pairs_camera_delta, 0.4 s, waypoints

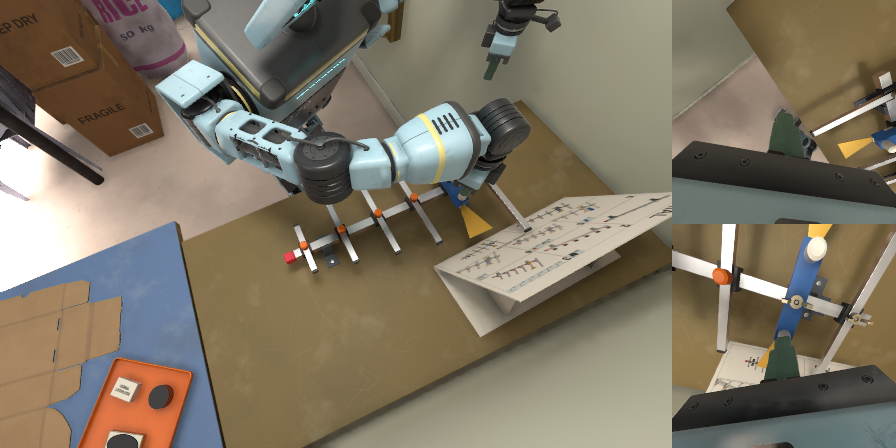R 304 -80 705, 10 42 90, 59 -76 28, 0. L 399 -391 784, 9 41 91, -38 86 -35, 0. Base. Camera 779, -9 -41 -91

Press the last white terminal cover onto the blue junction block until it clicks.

R: position x=+0 y=-1 z=-3 rotation rx=+0.2 ry=-0.9 rz=+0.2 grip=+1 | L: position x=+2 y=+1 z=+0 rotation rx=+0.1 ry=-0.1 rz=+0.0 grip=+1 | base forward=+0 left=+0 turn_left=+0.0
